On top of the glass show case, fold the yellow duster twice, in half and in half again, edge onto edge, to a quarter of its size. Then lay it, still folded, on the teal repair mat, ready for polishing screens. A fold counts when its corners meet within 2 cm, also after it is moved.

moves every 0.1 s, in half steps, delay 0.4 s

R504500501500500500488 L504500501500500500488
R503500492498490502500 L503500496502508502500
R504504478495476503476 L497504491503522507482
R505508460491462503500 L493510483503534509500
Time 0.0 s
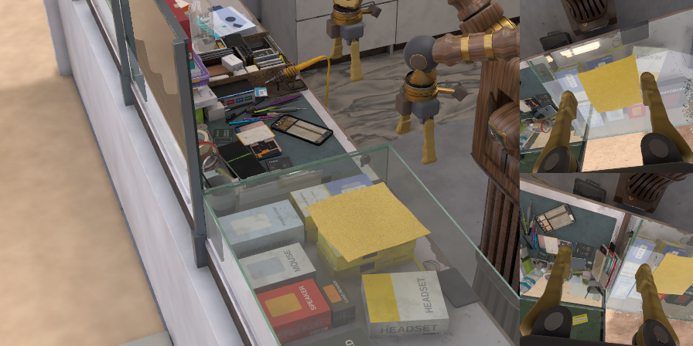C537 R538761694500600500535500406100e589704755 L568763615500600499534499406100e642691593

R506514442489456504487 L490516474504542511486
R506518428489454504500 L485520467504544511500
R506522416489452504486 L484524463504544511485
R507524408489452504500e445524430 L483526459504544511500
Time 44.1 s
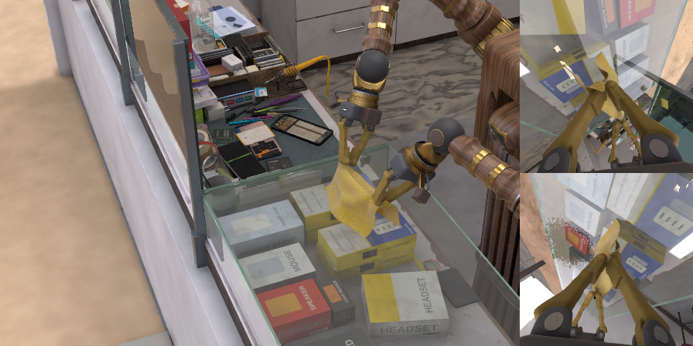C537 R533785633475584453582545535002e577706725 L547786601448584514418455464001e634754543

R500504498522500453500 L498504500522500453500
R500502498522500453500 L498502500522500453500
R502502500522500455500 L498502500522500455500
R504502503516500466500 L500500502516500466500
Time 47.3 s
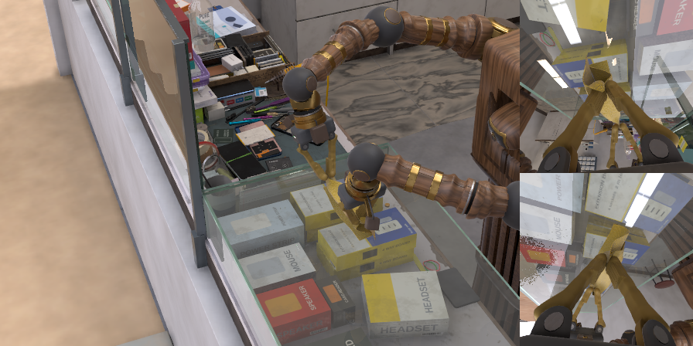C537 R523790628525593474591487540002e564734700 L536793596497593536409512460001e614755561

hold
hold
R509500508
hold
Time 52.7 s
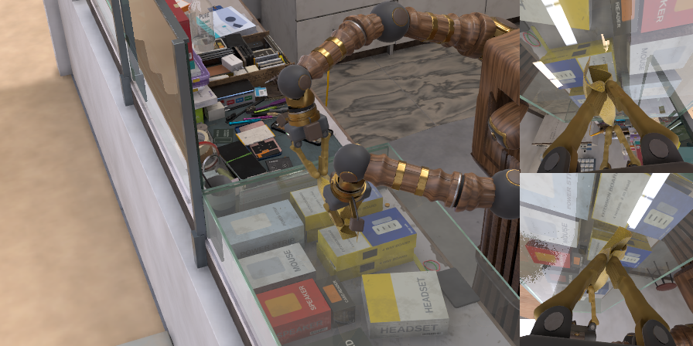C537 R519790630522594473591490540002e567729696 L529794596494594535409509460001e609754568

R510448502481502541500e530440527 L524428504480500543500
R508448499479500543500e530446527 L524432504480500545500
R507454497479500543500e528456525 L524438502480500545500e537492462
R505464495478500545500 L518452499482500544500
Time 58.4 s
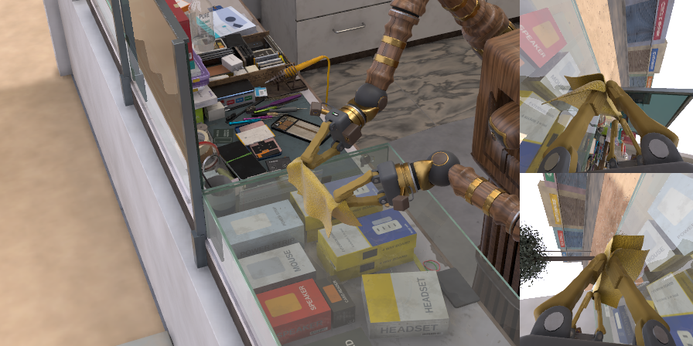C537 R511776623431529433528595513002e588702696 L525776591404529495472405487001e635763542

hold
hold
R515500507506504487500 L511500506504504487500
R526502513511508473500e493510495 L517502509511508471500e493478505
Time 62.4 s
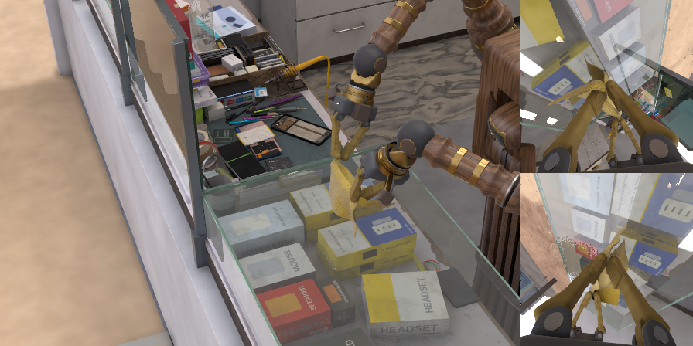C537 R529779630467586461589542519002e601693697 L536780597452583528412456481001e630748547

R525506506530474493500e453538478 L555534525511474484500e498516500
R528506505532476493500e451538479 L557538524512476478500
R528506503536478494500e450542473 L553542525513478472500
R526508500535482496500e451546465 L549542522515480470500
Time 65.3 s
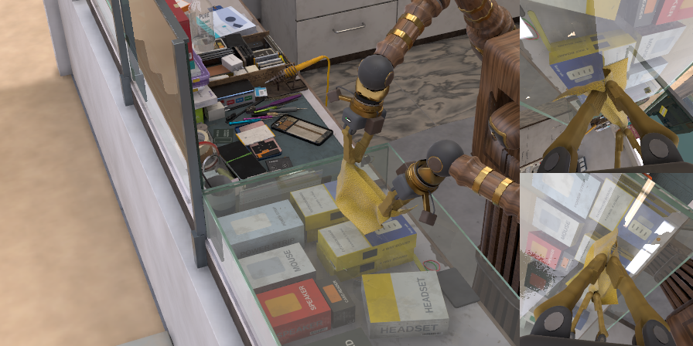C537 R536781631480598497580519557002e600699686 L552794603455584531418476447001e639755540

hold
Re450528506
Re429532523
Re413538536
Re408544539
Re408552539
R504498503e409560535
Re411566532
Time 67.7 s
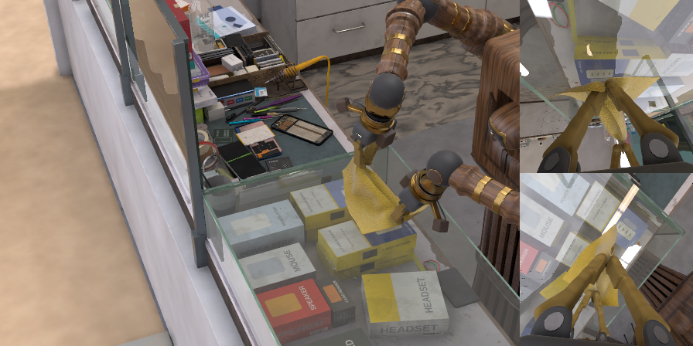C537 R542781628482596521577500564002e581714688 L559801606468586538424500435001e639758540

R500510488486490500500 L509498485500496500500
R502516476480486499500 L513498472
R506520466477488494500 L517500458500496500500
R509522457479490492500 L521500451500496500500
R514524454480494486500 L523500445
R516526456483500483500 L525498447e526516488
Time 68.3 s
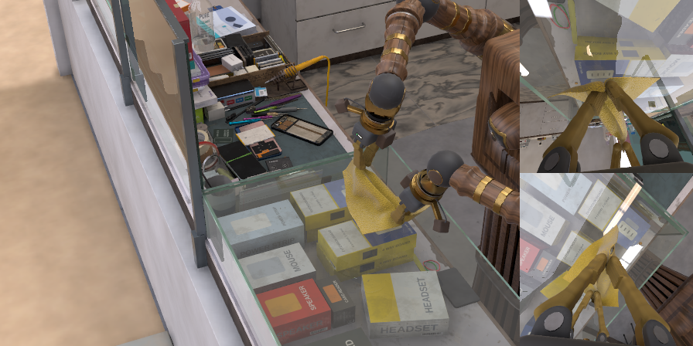C537 R541782627481596519575502566002e581714689 L560801606467586538424500435001e640758539

R519528461485504479500 L525498449
R515520474 L518500465
hold
L505500495500502500500
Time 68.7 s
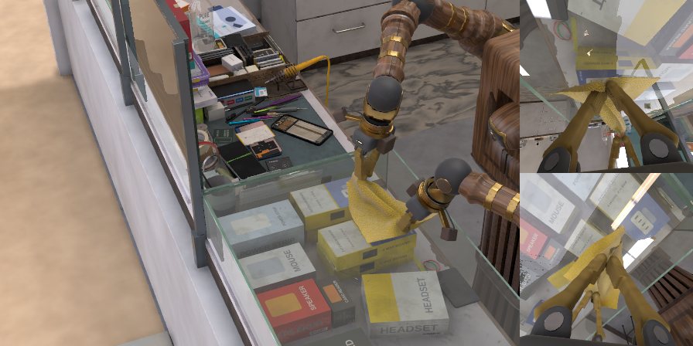C537 R542785621484599506571507570002e578716689 L562801598466586537425500433001e646758536

hold
hold
hold
R512510498493510493500 L506498489500508500500
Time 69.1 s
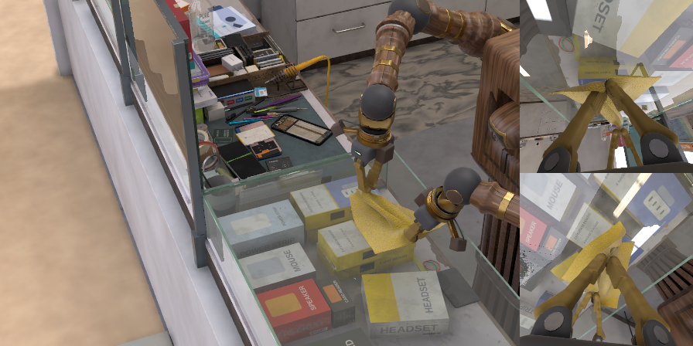C537 R544789615493600500573505568002e576721687 L565801592466586537426500433001e652759534

R521520493489520484500 L508498475500518500500
R528530493484530477500 L508498465500526500500
R530532493482534475500 L506500463498530500500
R529534497478534476500 L503500468494532497500
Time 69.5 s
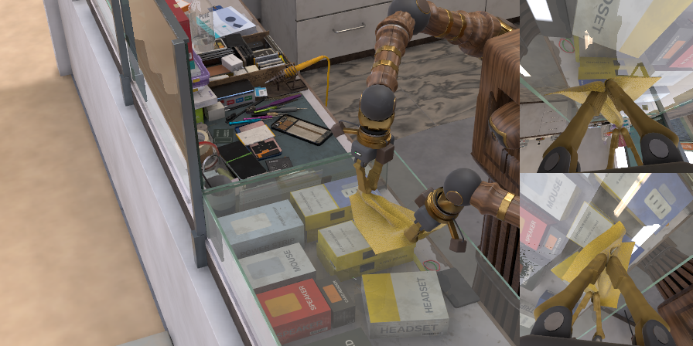C537 R544789615494600500573505568002e576721687 L565801591467586538425500434001e652759534

R525532498475532480500 L498500473491530494500
R518532503474528483500e461540536 L493500483485528491500
R508528512476524486500e461542540 L487500494481524491500
R498524524479518490500 L478502512481518491500
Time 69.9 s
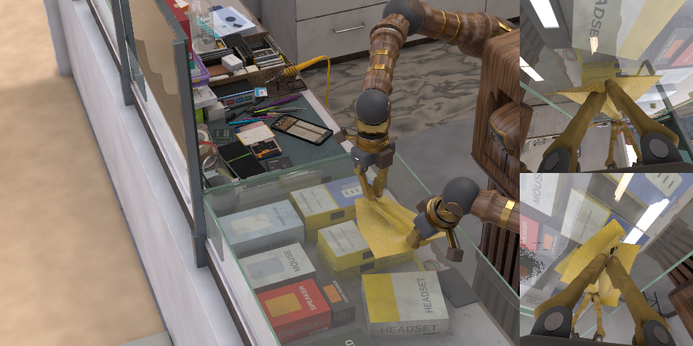C537 R547794614504600491583501555002e573723689 L565801586472587542417500445001e653760534

R485518538483514493500 L471502530483514491500
R473514550489510496500 L460502544487510494500e409498545
R461512560492508497500 L454502555490506496500e406500551
R457508562 L452502559e414506550
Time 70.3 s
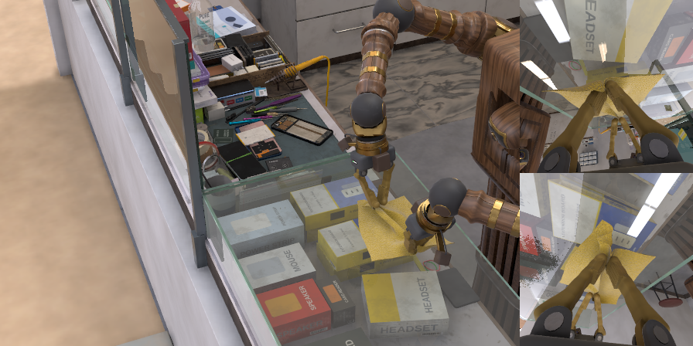C537 R549799614511597477591500542002e569725697 L564801583482591538409500458001e648759536

R458504558 L456502557496502499500e423504550
R471502542 L471502542e438510540
R486502524500500500500 Le457508529
hold
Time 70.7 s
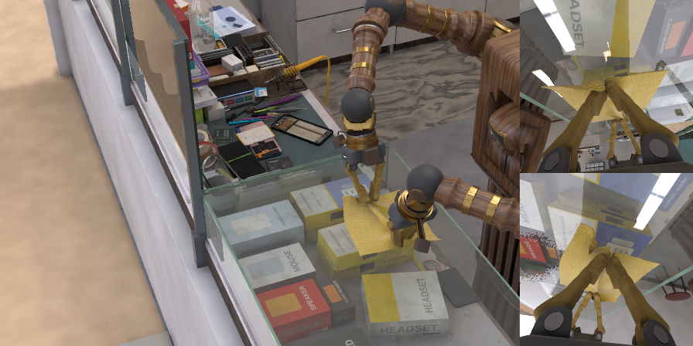C537 R545802622512594469593500537002e565726707 L557802590487594533407500463001e637757541

hold
hold
hold
R506502503500500500512 L506504503502498500513
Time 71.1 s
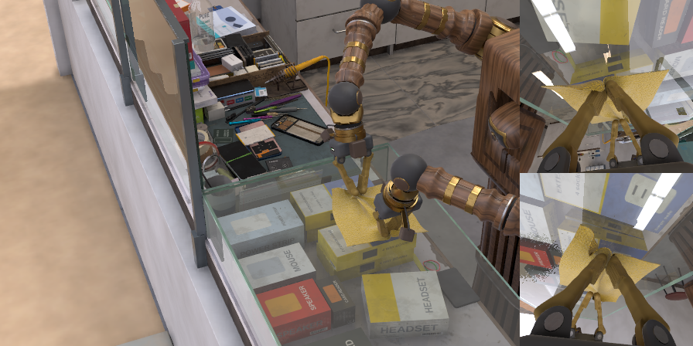C537 R540802628512594468593500536002e563727714 L552802596488594531407500464001e630756546

R508504503500500500524 L508506503502498500525
R509504506 L510504502
R511504506500500500525 L512506502500500500521
R509506506 L510506502
R510506504500500500511 L511506504500500500511
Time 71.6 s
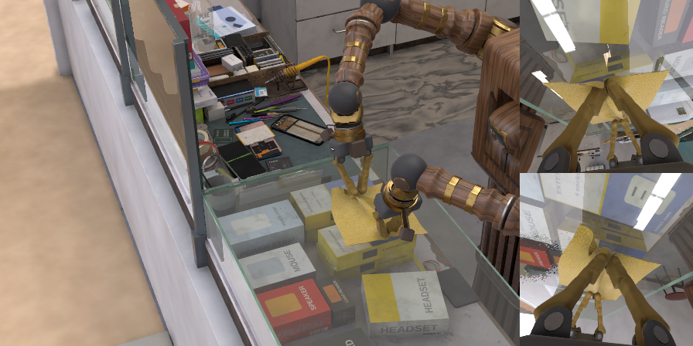C537 R540802628512594469593500536006e563727714 L552802596488594532407500464010e629756546

R510506504 L511506504
R510506504 L511506504
R511504506 L511504504
R513500506 L511500504
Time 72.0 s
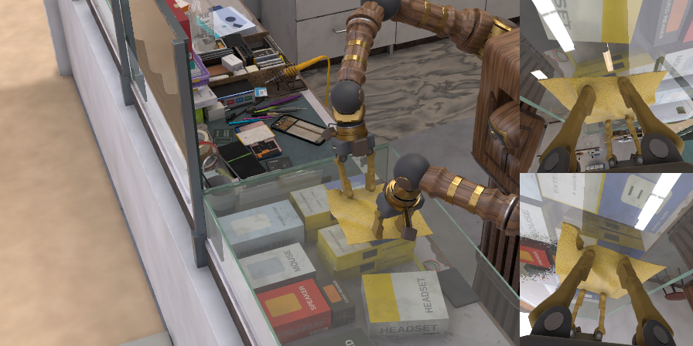C537 R541802629512594468593501536039e563726715 L553802596487594532407499464040e630756545

R513490506 L511490504
R511478504502500500492 L511478504500500500492
R511462504500500500490 L511462504
R511452504500500500495 L511452506
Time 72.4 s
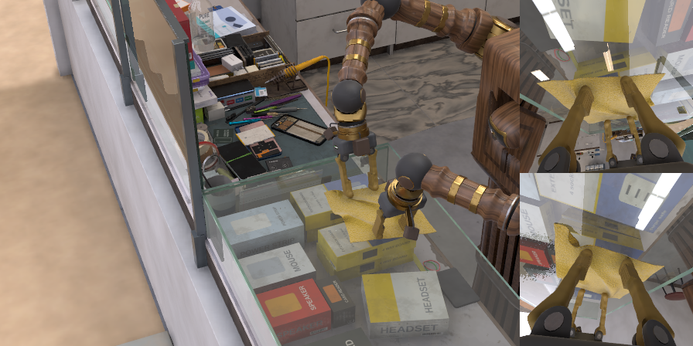C537 R542802629512594468593501536045e564726716 L554802597487594532407500464045e631756545

R510462504 L509462506500500500503
hold
hold
hold
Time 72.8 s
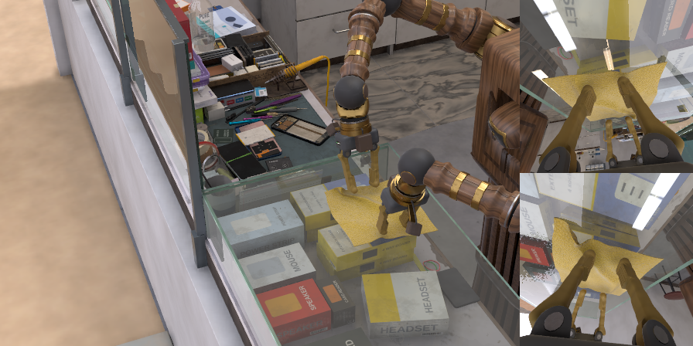C537 R543798630512594468593500536036e565724717 L556798597487594532407500464037e632755544

hold
hold
hold
R491498492500486500519 L473500493500502500480e457514529
R478500484500476500527 L442502484500504500460e435516546
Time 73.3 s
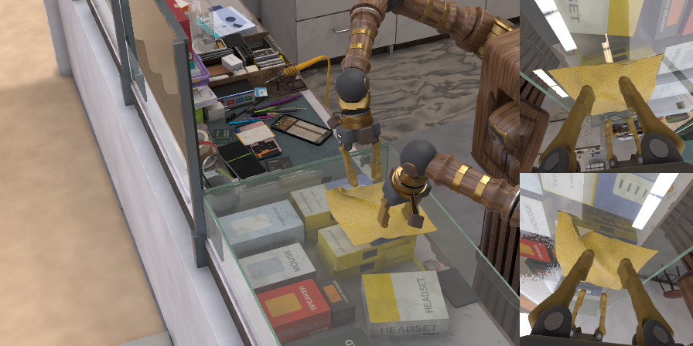C537 R544795630512594468593500536040e566722718 L556795598487594532407500464040e632752545

R467506478500474500500 L412510479e414518565
R465516478 L404518480e410516574
R476524486500492500500 L421526485e419520569
R489530492 L447532491
R496532497 L472534495
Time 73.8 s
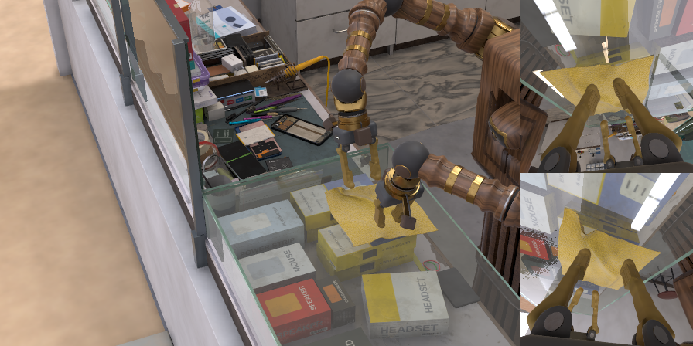C537 R542795628515594469590500543058e565724716 L551795596488594532406500465013e629753546

R502530500 L488530498
R504522503 L498522498
R504514501500496500511 L502514498
R501506496500492500500 L502506490
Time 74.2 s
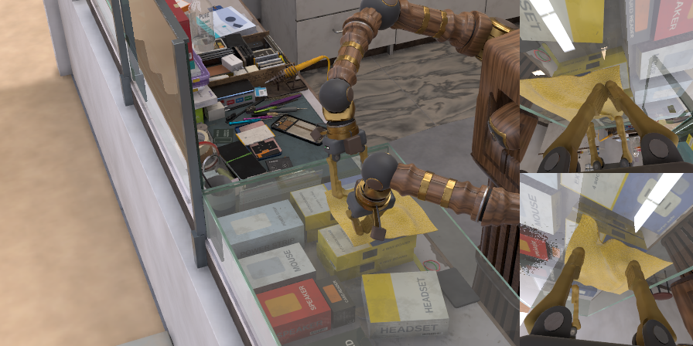C537 R537799626517594470588500548067e563729711 L538799594489594533406501466000e620754554

R499504492500486500520 L501504482
R498504489500484500500 L500504476
R496502489500482500507 L500504474
R498502489500484500500 L500504476
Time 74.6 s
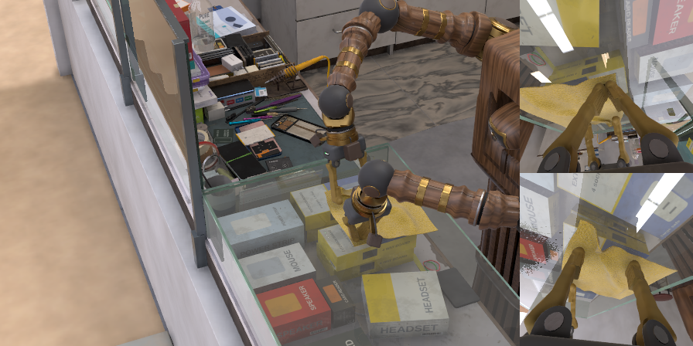C537 R537802626517594470587500549071e562731711 L537802593488594532406500466000e619756555

R497500491500486500500 L500504478
R499498494 L503502484
R500494498 L503498492
R502482500 L505486497
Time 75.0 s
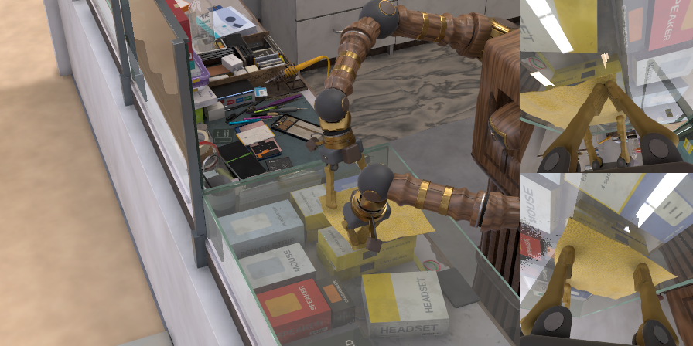C537 R536802624519594472583500556093e562734708 L536802590488594532406500465000e619756555

R506470503500502500490 L508474501500500500513
R510460510500512500482 L531460511
R517456519500522500464 L556452520500500500526e514494488
R526464527500530502500e500482526 L581462526e529500472
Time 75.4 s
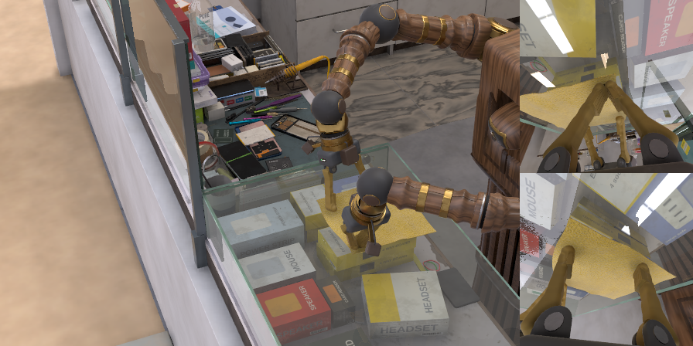C537 R535802623521594473580500560093e562735705 L535802587488594532406500465000e619756555

R531476534500534502475 L590474530500500500516e534504469
R533490534500534500500 L586488529e535506471
R529496531500534500500 L575492525e526506480
R521498522500524500500 L552496517
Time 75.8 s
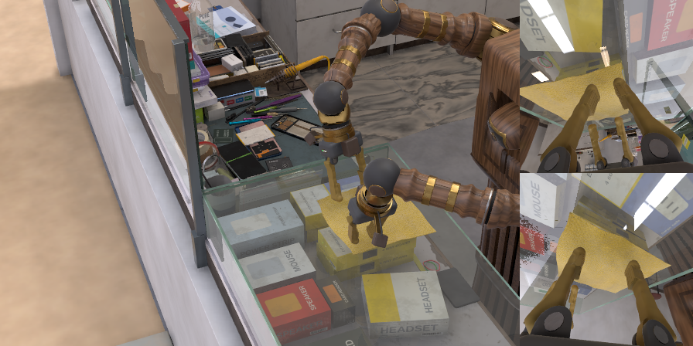C537 R537796624519594472584500555058e563732707 L540797589488594532406500465027e622754553

R512498512500514500500
hold
hold
hold
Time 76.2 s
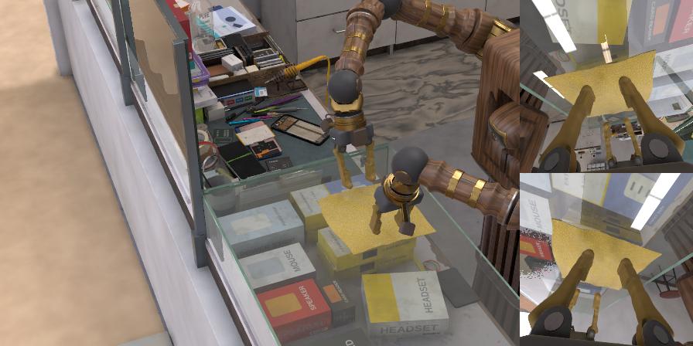C537 R541794629513594468593500538040e564725716 L553795593488594532406499465040e630753546

R504520499 L502520498500502500500
R503540496 L501538496
R503550496 L501548496500502500500
R502542498500502500500 L500540498500502500500
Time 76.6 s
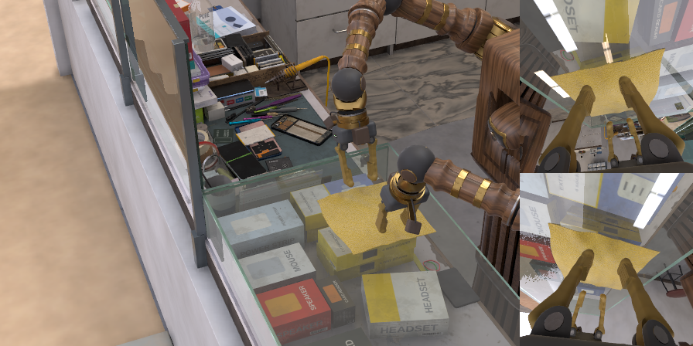C537 R542794630512594468594500534040e565723717 L555795593488594532406500465040e632753544

R504526501 L504526501
R504512503500502500491 L504514501500500500491
R502508502 L502508500
R500508500502500500490 L498508500500500500490
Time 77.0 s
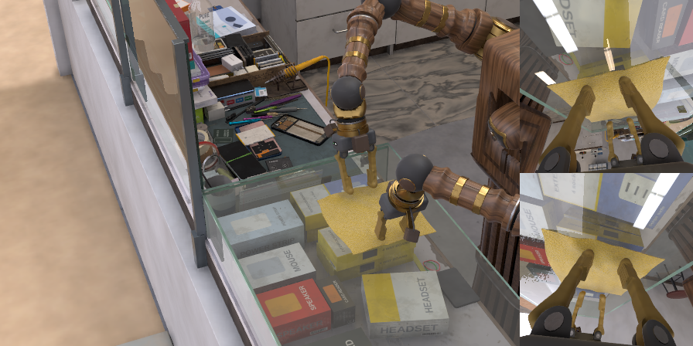C537 R541800629512594468594500534040e564725716 L554800592488594532406500466040e632755544

R496508499502500500490 L496508499498500500490
R496508499500500500490 L494508499498500500490
R496508499500500500490 L494508499500500500490
R496508497500500500492 L494508499500500500492
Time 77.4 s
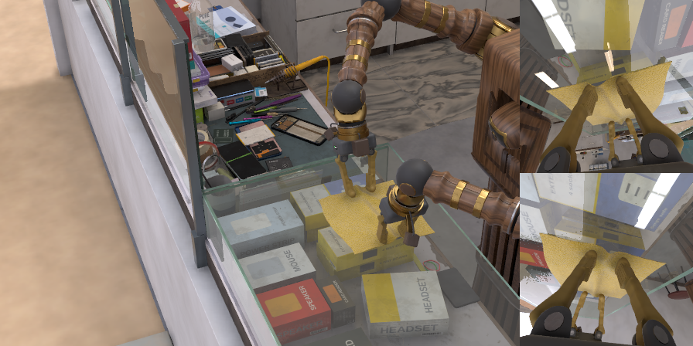C537 R541802629512594468594500533028e564726716 L555802592488594533406500467028e632756544

R496508497500500500494 L494508499500500500494
R496508497 L496508499
L498508502
hold
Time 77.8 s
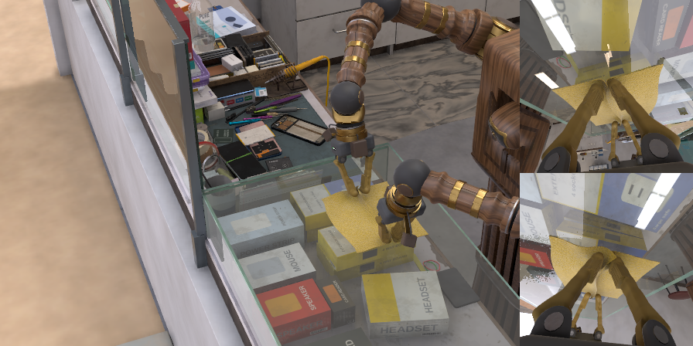C537 R540802628511594468594500533008e563727715 L553802592488594532406500467009e632756544

hold
hold
R502492500 L500492500e475514516
R500472500 L500472500e477502516
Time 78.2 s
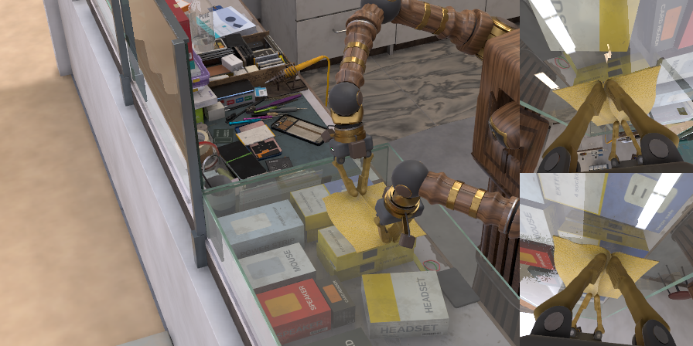C537 R540802628511594467594500534002e563727714 L552802592488594532406500467003e631756545

R494442499498500510500 L494442497497500508500e484490513
R489416496493500519500 L489416496493500517500
R471404491491500527500 L471404489491500527500
R452408484489500529500 L453408480489500529500
R429424476489500529500 L430424472489500531500
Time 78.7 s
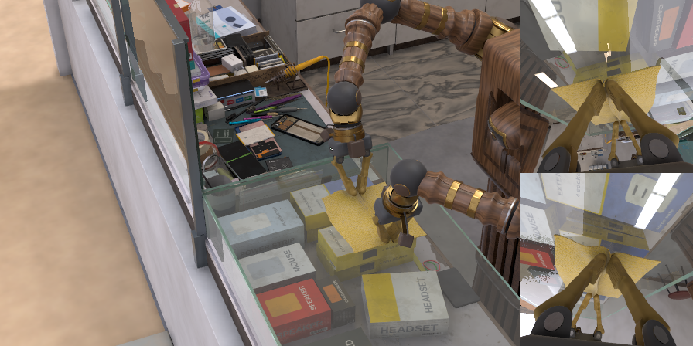C537 R539801628512594468594500534002e563727714 L552801592489594532406500467003e631756545

R416438470489500529500 L416438468489500531500
R408456468489500531500 L410456467489500531500e446496542
R408470466489500531500 L408470466489500531500e444506543
R416484470489500531500 L416482470489500531500e451514538
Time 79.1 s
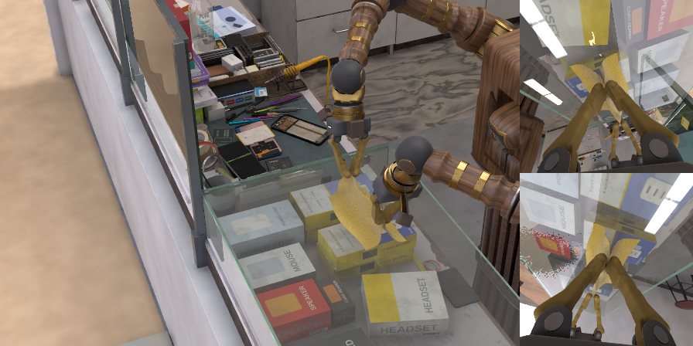C537 R533787626499593464593514533002e567720716 L546787589476593528407486467003e631750545

R431490476489500529500 L429492474489500529500e460516532
R456494484492500523500 L454496482492500521500
R479496492
hold
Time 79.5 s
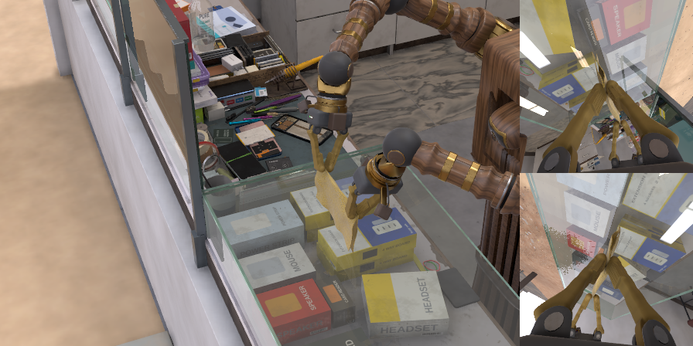C537 R518780621484590458590531532002e568720711 L531780584461589523410469469003e627747549

hold
hold
hold
hold
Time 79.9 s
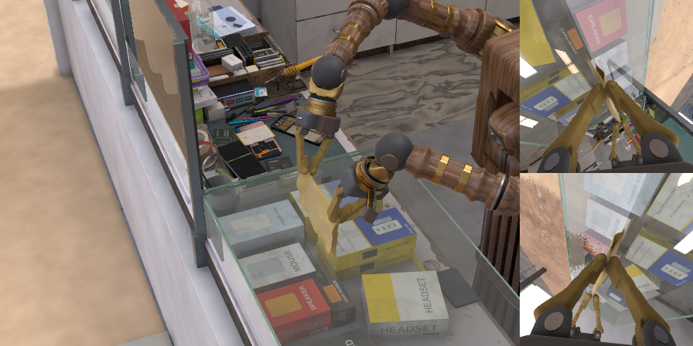C537 R511779618475586455585542531002e567722709 L523779581452586519414459470003e624748551

hold
hold
hold
hold
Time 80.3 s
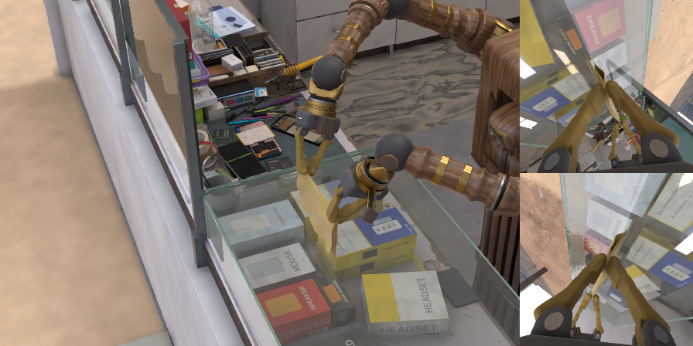C537 R510779618474585455585542531002e567722709 L523779581452585519414458470003e624748551

hold
hold
hold
hold
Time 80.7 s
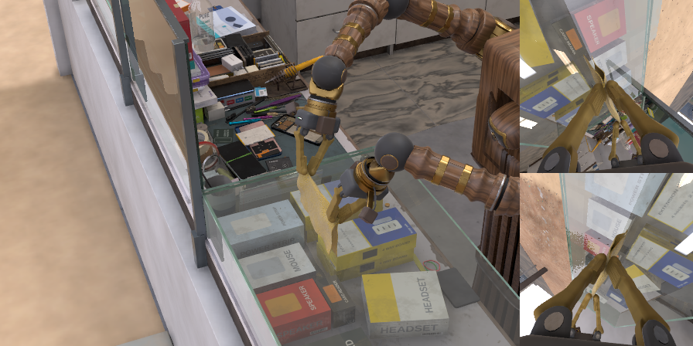C537 R510779618474585455585542531002e567721709 L523779581452585519414458470003e624748551

hold
R511506506495500515500 L511508504493498515500
R521514508489500531500e502492511 L521516508489498531500
R540518515485500540500 L542520515485500540500
R560518518483500540500 L557518522485502542500
R564516519486498532500 L557514524488502534500e544532467
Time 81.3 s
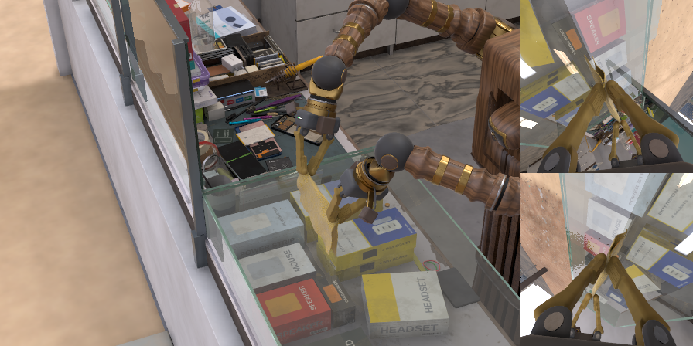C537 R510779618474585455585542531002e567721709 L523779581452585519414458470003e624748551

R558514518490498525500e563444450 L549510521492502525500
R549516521493500517500e556462445 L541508519495500517500
R541516523496500513500e531486461 L536506516495500515500
R543516520496500513500e481516507 L540510517495500515500
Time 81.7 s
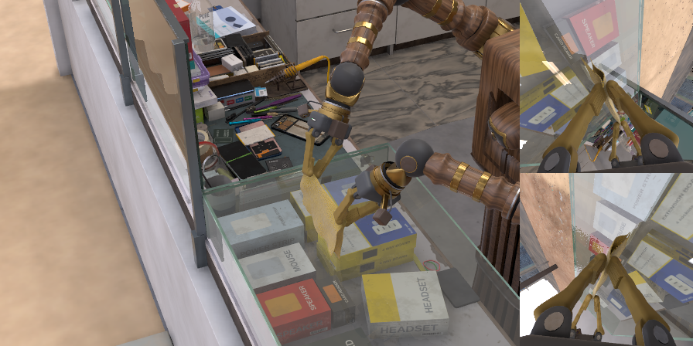C537 R514782619459576450576559527002e573713712 L528782583437576513424441473003e633750544

R553522523491500517500e437546550 L550516519492502521500
R560532526490500523500e424562552 L559528524490502523500
R565538523489500527500 L565538525490500525500
R561540521489500527500 L565546525492500523500
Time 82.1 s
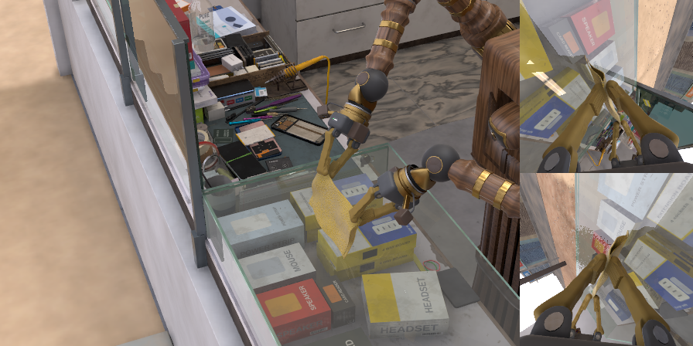C537 R521783621450568447568569525002e586701705 L535784585427568510432431476003e641754539

R556544520490500523500 L557550524492500521500
R548544516490500521500 L549550521493502519500
R540542513491500517500 L542544517495502517500
R531534509494500513500 L530534513496500513500
